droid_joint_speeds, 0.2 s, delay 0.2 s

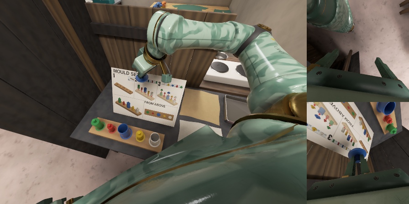R joints 89 50 -75 132 100 -103 94, 440 -151 340, 47 17 -86, -33 94 0, 14. L joints -31 6 19 141 145 136 121, 171 327 65, 0 0 -100, 1 100 0, 110. Torso joints 382. Base. Head -28 55. Camera 115 -33 628, 50 -26 -82, -46 -89 0

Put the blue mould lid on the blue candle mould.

[-0.01, -0.72, -0.51, -0.02, -0.21, -0.35, 1.23, 1.00, 0.00, 0.00, 0.00, 0.00, 0.00, 0.00, 0.00, 0.00, 0.000, 0.000, 0.000, 0.00, 0.00, 0.00]
